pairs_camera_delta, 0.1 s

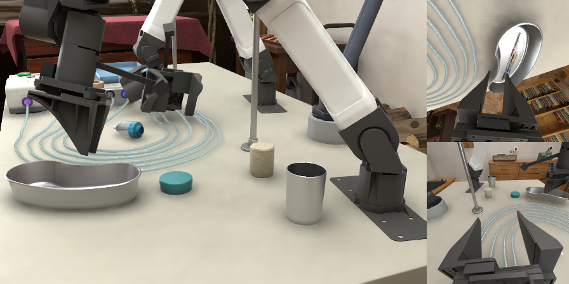R -64 -121 964, 34 46 -82, -91 -5 -41, 75. L -191 7 705, -23 97 9, -9 7 -99, 32. Camera 303, 0 -94 -33

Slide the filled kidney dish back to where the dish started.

R: position x=+0 y=+0 z=+0 rotation rx=+0.0 ry=+0.0 rz=+0.1 | L: position x=-5 y=+6 z=+1 rotation rx=-0.6 ry=-0.3 rz=+0.1
